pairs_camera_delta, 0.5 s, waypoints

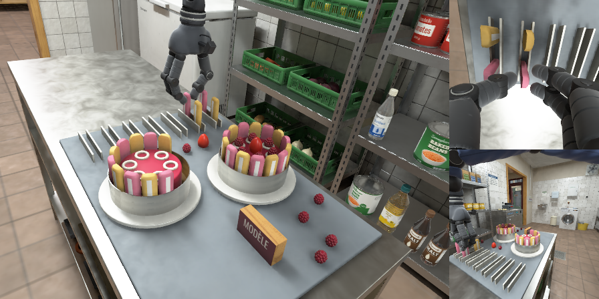R -99 -149 837, -13 84 53, -78 24 -57, 20, tips 0 -22 176, 15 20 178, -15 20 178. Base. Camera 434, 9 -83 -55

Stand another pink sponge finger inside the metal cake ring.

position x=+0 y=+0 z=+0 grip=-16 thumb thumb_x=+0 thumb_y=+8 thumb_z=+0 index index_x=+0 index_y=-8 index_z=+0 middle middle_x=+0 middle_y=-8 middle_z=+0 | base forward=+0 left=+0 turn_left=+0.0
